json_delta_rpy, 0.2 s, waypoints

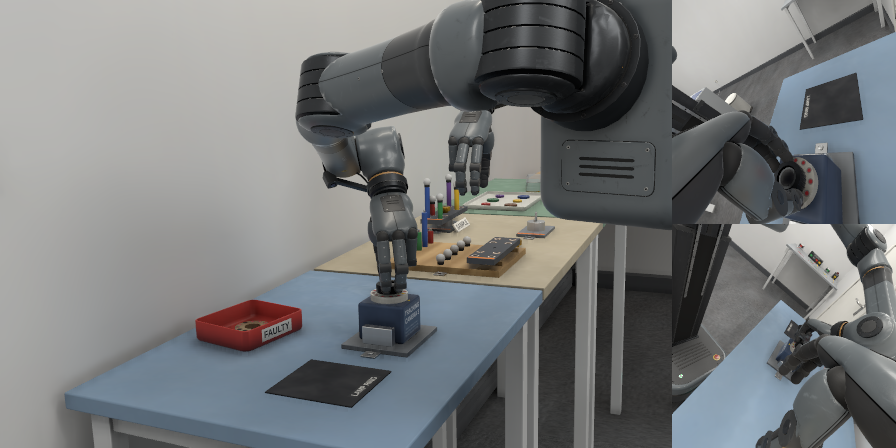R 488 -307 212, 0 2 -100, -27 96 2, 72, tips 16 2 124, 28 91 125, 6 91 125, -13 40 66. L 469 -26 97, -1 0 -100, 77 -63 -1, 31, tips 17 -24 123, 26 -71 124, 6 -70 124, -13 -41 57. Base. Camera -288 897 420, 67 -72 -19, -73 -68 -4

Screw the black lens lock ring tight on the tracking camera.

{"right": {"position": {"x": -0.7, "y": 0.2, "z": 0.4}, "rotation": {"roll": 0.0, "pitch": -0.1, "yaw": 0.0}, "grip": 0.76, "thumb": {"thumb_x": 0.0, "thumb_y": -0.6, "thumb_z": 0.0}, "index": {"index_x": 0.0, "index_y": 0.2, "index_z": 0.0}, "middle": {"middle_x": 0.0, "middle_y": 0.2, "middle_z": 0.0}, "ring": {"ring_x": -0.1, "ring_y": 0.0, "ring_z": 0.1}}, "left": {"position": {"x": -2.5, "y": -0.6, "z": -0.3}, "rotation": {"roll": 0.6, "pitch": 0.0, "yaw": -26.5}, "grip": 0.17, "thumb": {"thumb_x": 1.8, "thumb_y": -27.7, "thumb_z": -8.6}, "index": {"index_x": -0.8, "index_y": 14.4, "index_z": -3.5}, "middle": {"middle_x": 0.0, "middle_y": 13.3, "middle_z": -4.9}, "ring": {"ring_x": 0.0, "ring_y": -1.9, "ring_z": -0.9}}}
